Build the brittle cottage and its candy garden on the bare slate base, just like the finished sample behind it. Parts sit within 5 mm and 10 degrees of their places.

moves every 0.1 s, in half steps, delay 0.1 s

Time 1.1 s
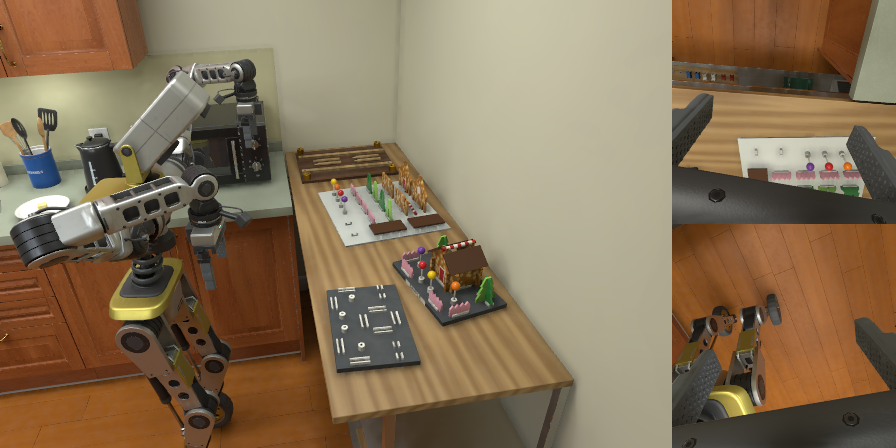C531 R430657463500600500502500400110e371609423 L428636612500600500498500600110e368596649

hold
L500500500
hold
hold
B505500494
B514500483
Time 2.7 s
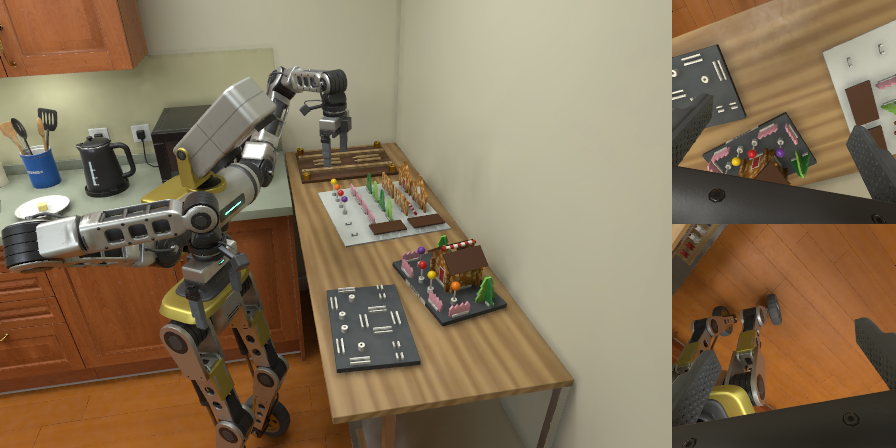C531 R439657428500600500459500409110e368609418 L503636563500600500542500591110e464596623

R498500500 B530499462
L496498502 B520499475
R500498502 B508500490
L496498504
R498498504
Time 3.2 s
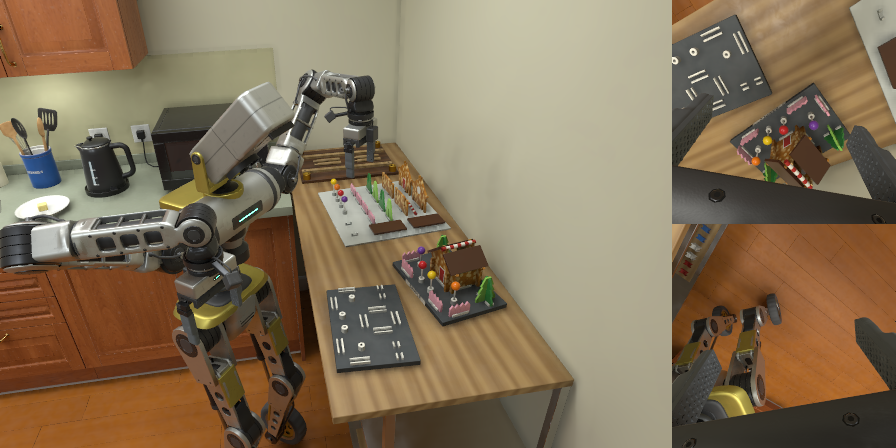C531 R439657422500600500451500413110e367609417 L513636551500600500549500587110e480596614

hold
hold
hold
hold
L502512514500498500460
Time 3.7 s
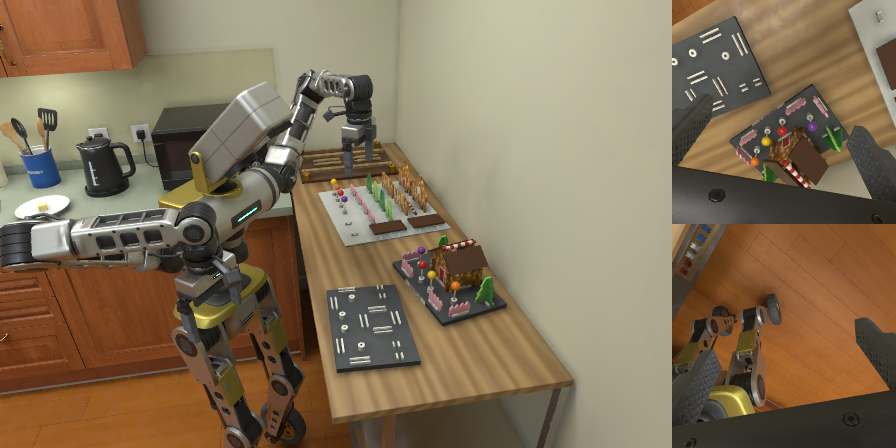C531 R439657422500600500452500413110e368609417 L512636552500600500549500587110e479596614

L504526526500492500460
L506536538500480500460
L509540544500470500460
L509542546500466500467
L509542544500464500500
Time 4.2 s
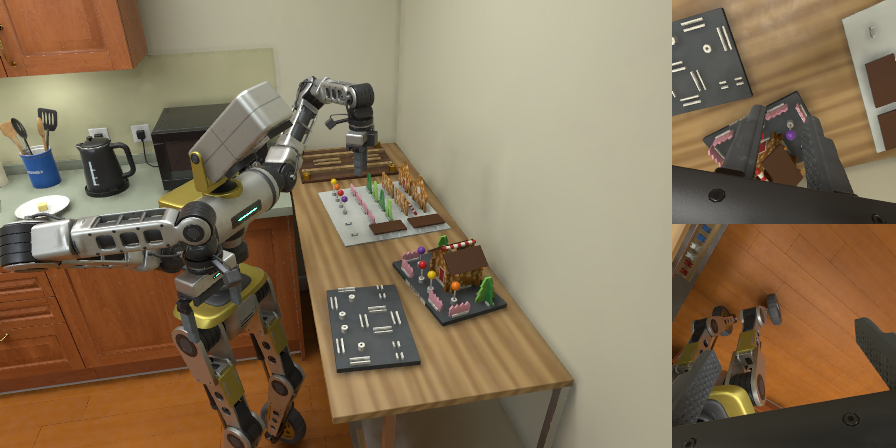C531 R439657422500600500452500413110e368609417 L514645562500600499530500595026e479605623

L507542542500462500500
L507540542502462500500e486534528
L507540544502462500500e484532526
L509540544500462500500e484534526
L509540544500464500500
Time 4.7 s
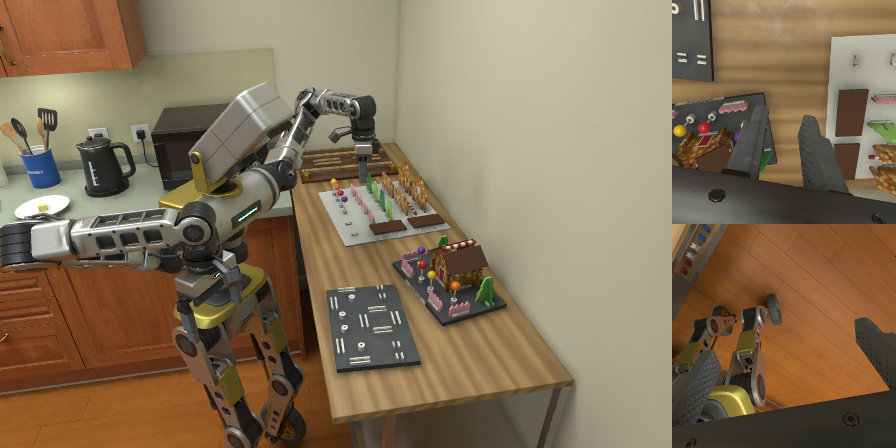C531 R439657422500600500452500413110e368609417 L516657574500600499494501600026e475615632

L507540544502464500500
L507542544502462500500
L507540544502462500500
L507540544500462500500
L509540542500462500500
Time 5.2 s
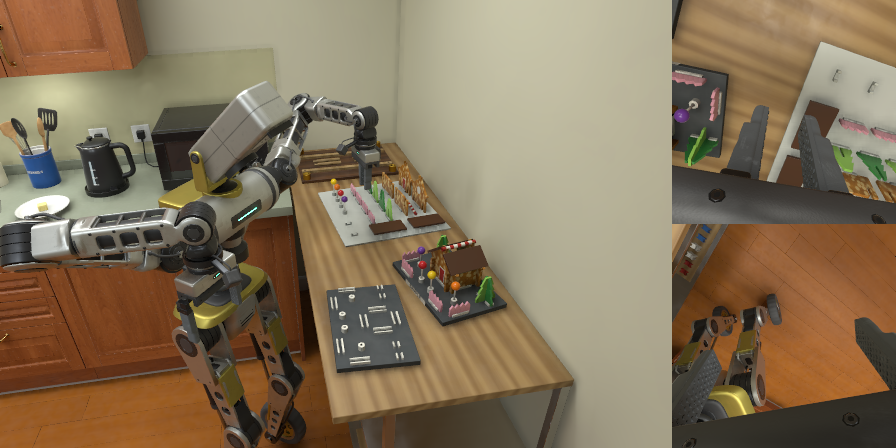C531 R439657422500600500452500413110e368609417 L518668586500600500459500591026e467619636

L509540542502464500500
L507540544502464500500
L507542544500462500500
L507540544500462498500
L509540544500464498500
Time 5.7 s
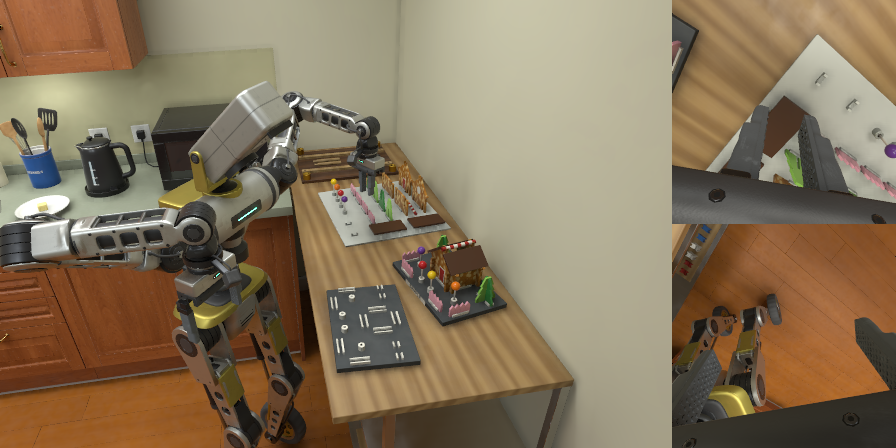C531 R439657422500600500452500413110e368609417 L520680598500600500429500571026e460617636

L509540542500464500500
L509540542502462500500
L507540544502462500500
L507540544500464500500
L507542542500464500500
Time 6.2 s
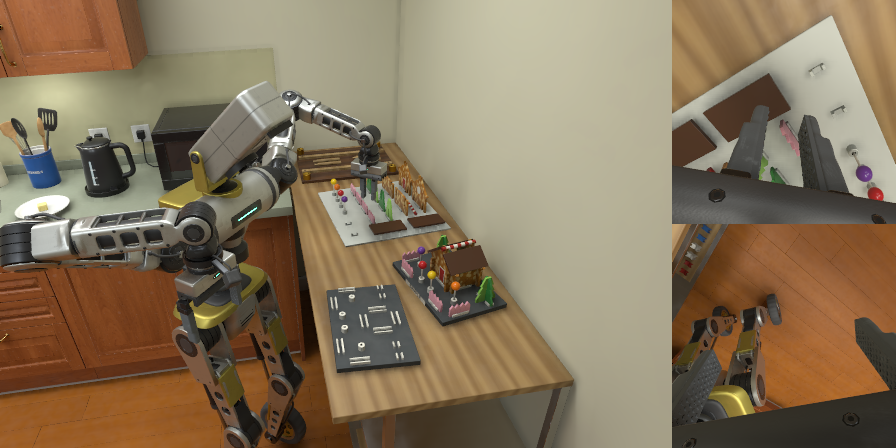C531 R439657422500600500452500413110e368609417 L522691610500600500409500542026e458616636

L509542542500462500500
L509540542500462500500
L507540542500464500500
L507540544502464500500
L509540544502462500500
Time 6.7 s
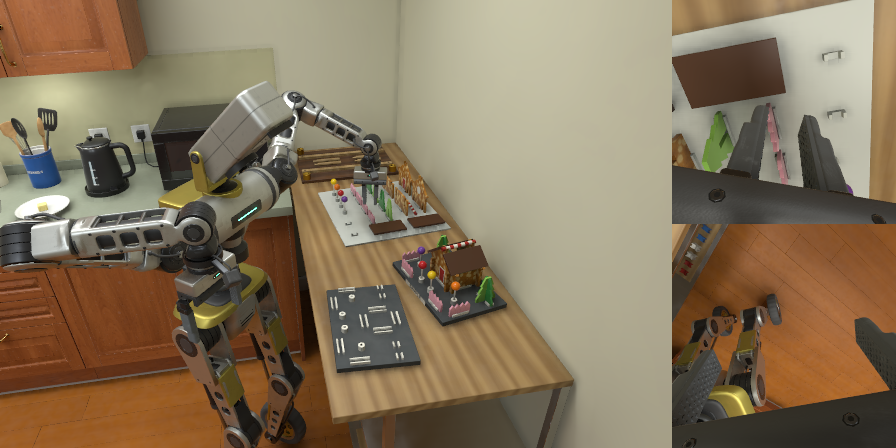C531 R439657422500600500452500413110e368609417 L524703622499600500400499507026e461617636

L509540542500462500500
L507542544500464498500
L507540544502466498500
L506534536500476500500
L504526526500488500500
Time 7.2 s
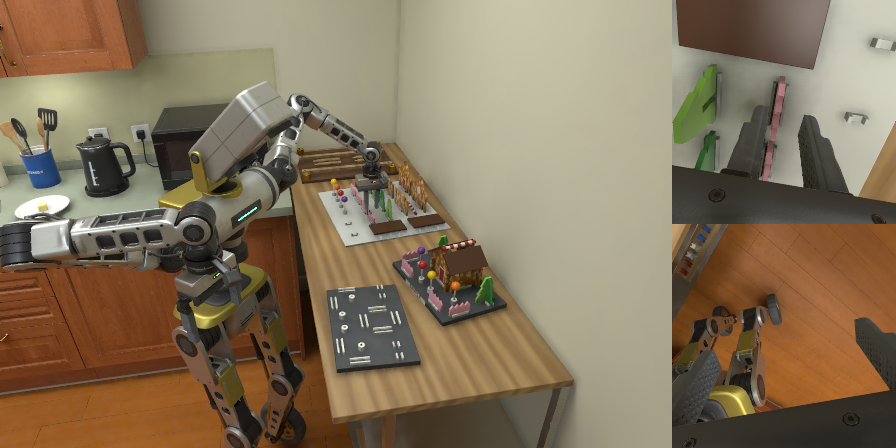C531 R439657422500600500452500413110e368609417 L526714633500600500403500475026e466620637

L502514514
hold
L500498500
hold
L500502500
L498512500
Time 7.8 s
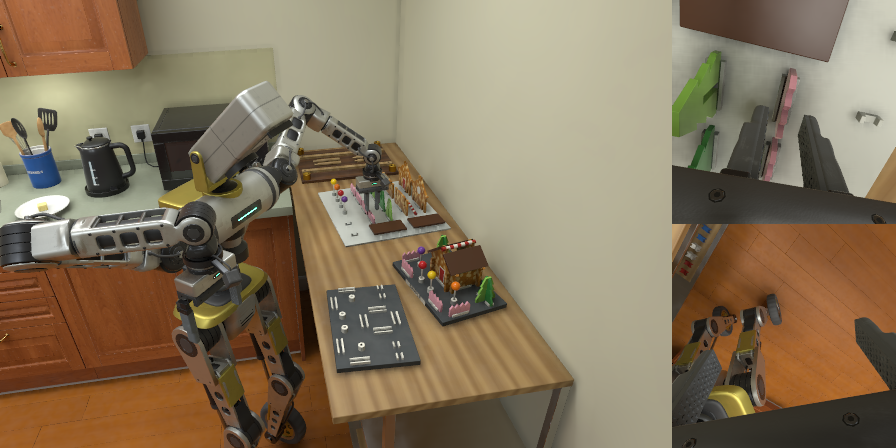C531 R439657422500600500452500413110e368609417 L527715635500600500403500474026e466621637

L498522500
L498532500
L500536500
L500526500
L500514500
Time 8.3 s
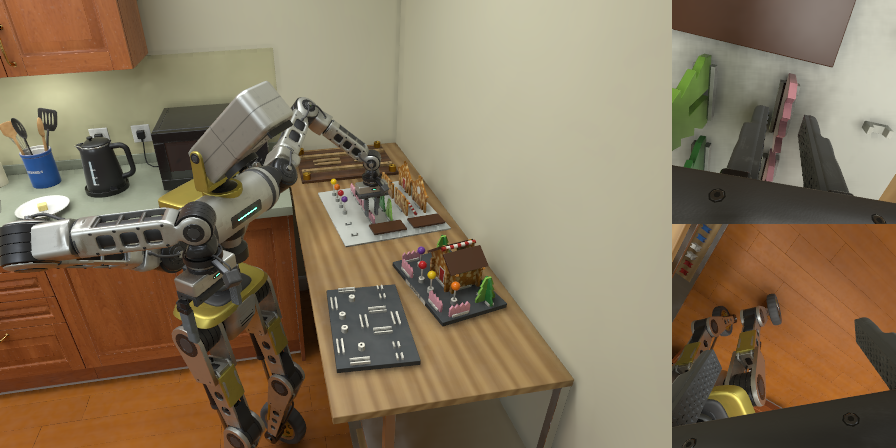C531 R439657422500600500452500413110e368609417 L526723635500600500403500474026e469624637

L500506500
hold
hold
L500500500500498500474
hold
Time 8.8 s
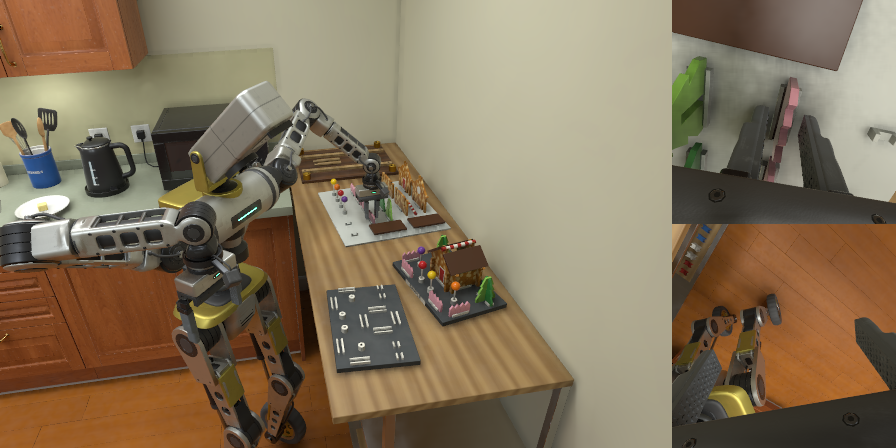C531 R439657422500600500452500413110e368609417 L526724635500600500404500474025e470624637

hold
hold
hold
hold
L500484500
L500468498
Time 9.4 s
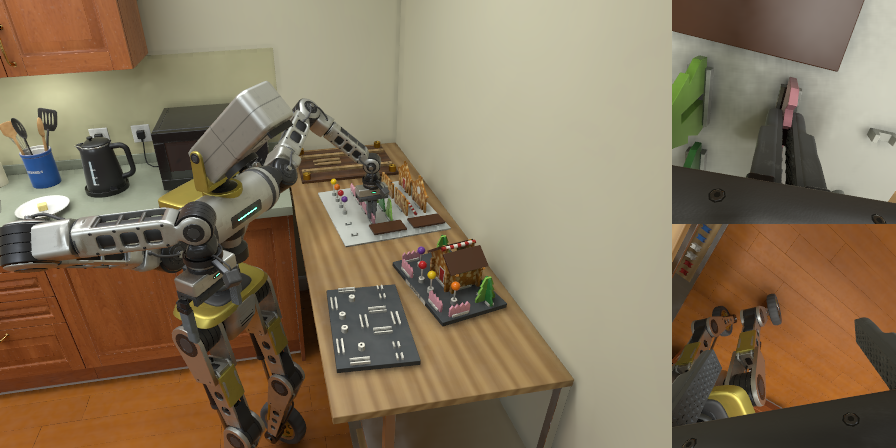C531 R439657422500600500452500413110e368609417 L526723635500600500404500473005e469623637

L498466486
L498474470500502500500
L495482446500510500500
L493486420500518500500
L491490404500524502500
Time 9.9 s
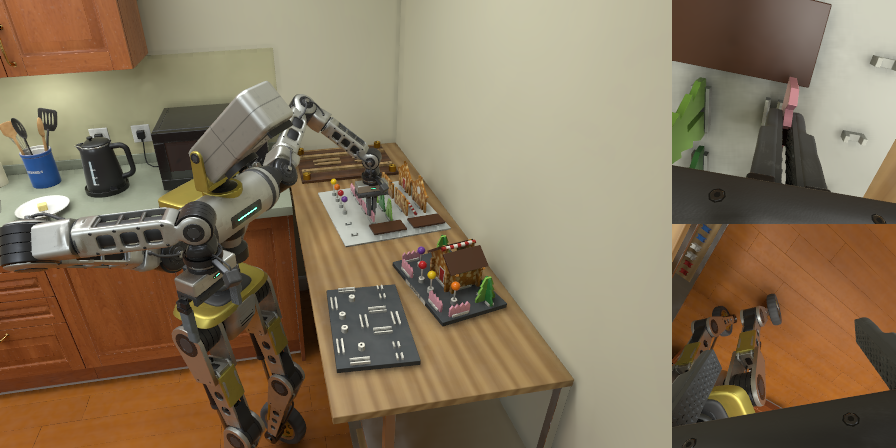C531 R439657422500600500452500413110e368609417 L525716623500600500402501480005e467619636

L491492396500530502500
L491494394498532500500
L489496394498530500500e528526502
L489496394500530500500e536540504
L491496394500532500500
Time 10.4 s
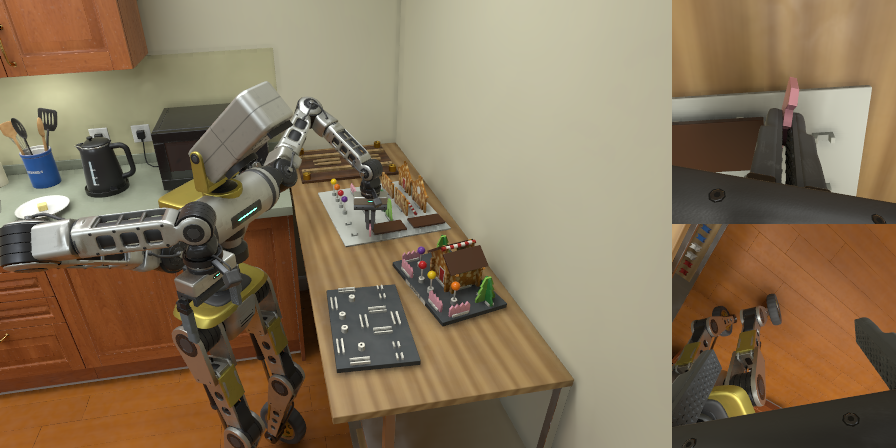C531 R439657422500600500452500413110e368609417 L523714594500600501400500509005e475625636

L491498396498532500500
L491498394498530500500
L491498394500530500500
L491498394500530500500
L491498394500530500500
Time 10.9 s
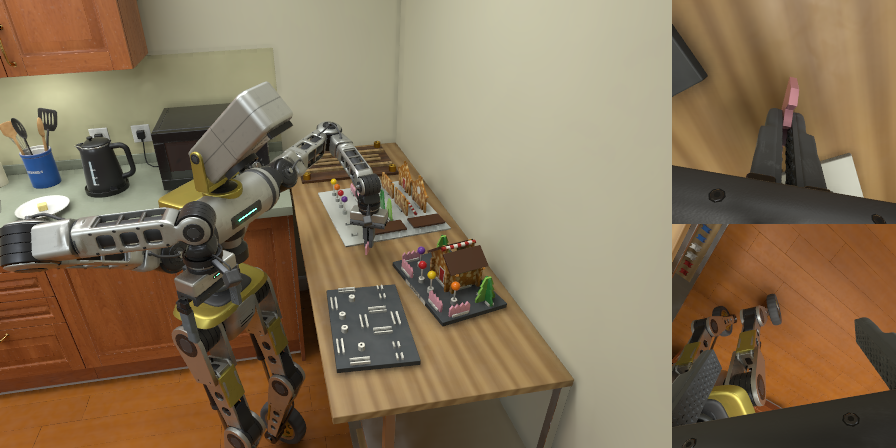C531 R439657422500600500452500413110e368609417 L520713565500600500407500538005e493650632

L491498394500532500500e575626421
L489500394500532502500
L489500392500532502500e567572395
L489500392498532500500e561538397
L489498394498530498500e557508399
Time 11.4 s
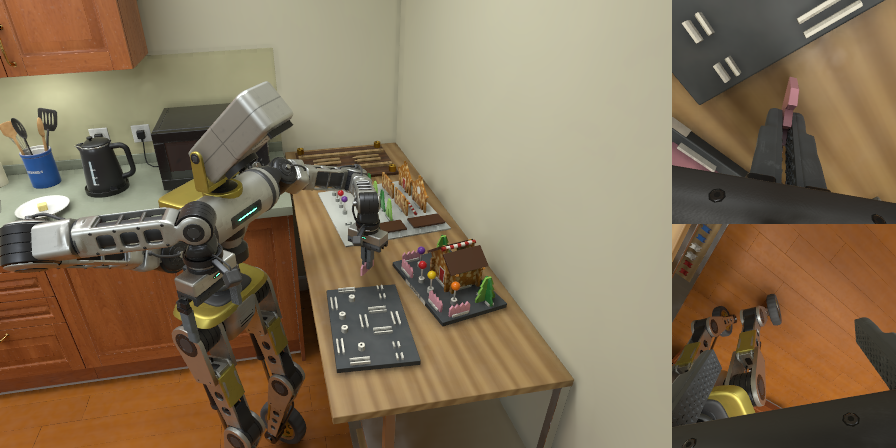C531 R439657422500600500452500413110e368609417 L517713536500600500423500564005e512674606

L489498394500530500500e555486399
L489500394500532500500e545482397
L489500394498532500500e535480398
L489500394498530500500e523488396
L491500396498530500500e513492398
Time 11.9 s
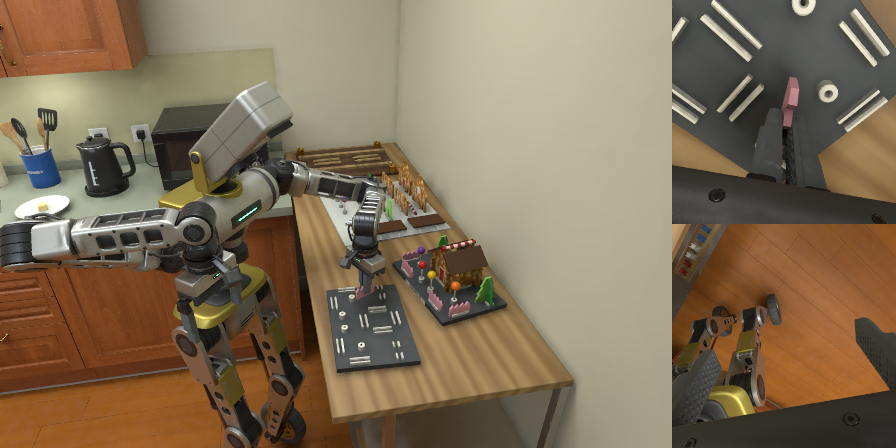C531 R439657422500600500452500413110e368609417 L515713507500600501445500583005e524671577

L491500394498530500500e503496398
L489502394498530500500
L489502396500532500500
L491502396500532500500
L491506396498530500500
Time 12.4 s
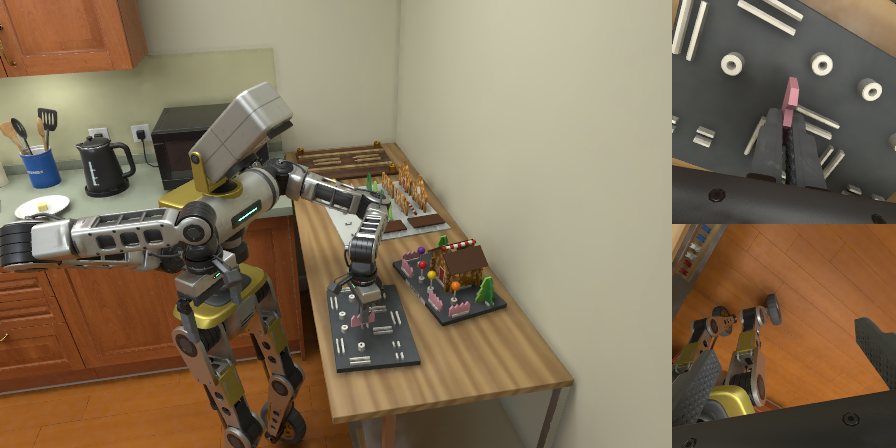C531 R439657422500600500452500413110e368609417 L512713478500600501472499596005e522668548

L491508402498528500500
L493510416498524500500
L495512442498514500500
L498516468498506500500
L500512488
